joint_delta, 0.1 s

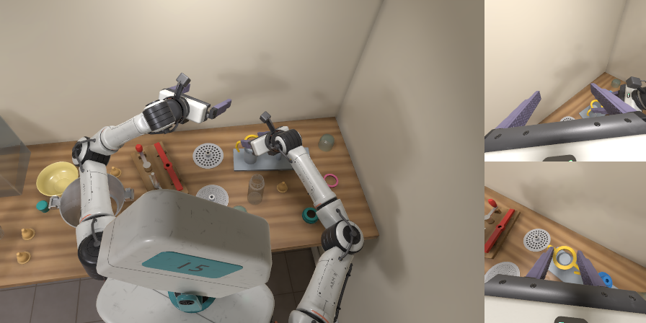R joints 83 6 -73 64 -102 59 -3, 638 120 149, 36 56 -74, 84 -54 0, 59. L joints 82 47 -41 118 -129 100 49, 569 251 368, 85 1 -53, 2 -100 0, 128. Torso joints 360. Base. Camera -54 -142 1139, 50 21 -84, 44 -90 3

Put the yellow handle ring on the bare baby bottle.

R518573484667440530676497 L500500500500500501500500 B500500500
